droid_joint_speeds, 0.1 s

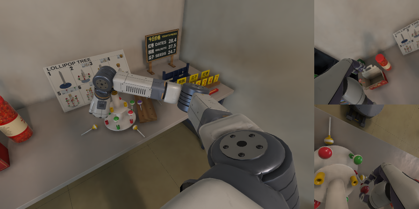R joints 58 46 -55 91 66 -78 -107, 642 -278 140, 73 -21 -65, -43 60 -68, 10, tips 15 30 124, 15 66 125, 6 44 63, -10 42 56, -22 41 51. L joints 117 18 -74 67 76 -98 47, 623 80 547, 0 0 -100, -100 0 0, 96, tips 15 12 123, 21 -106 124, 4 -106 125, -13 -107 122, -28 -104 102. Torso joints 693. Base. Head -48 42. Camera 106 -63 631, 50 -56 -66, -75 -66 0

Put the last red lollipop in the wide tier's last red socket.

[-0.04, -0.01, -0.03, 0.00, -0.08, 0.04, 0.01, 1.00, 0.000, 0.000, 0.000, 0.000, 0.000, 0.000, 0.000, 0.000, 0.000, 0.000, 0.000, 0.000, 0.000, 0.000, 0.000, 0.00, 0.00, 0.00, 0.00, 0.00, 0.00, 0.00, 0.00, 0.000, 0.000, 0.000, 0.000, 0.000, 0.000, 0.000, 0.000, 0.000, 0.000, 0.000, 0.000, 0.000, 0.000, 0.000, 0.000, 0.000, 0.000, 0.00, 0.00, 0.00]
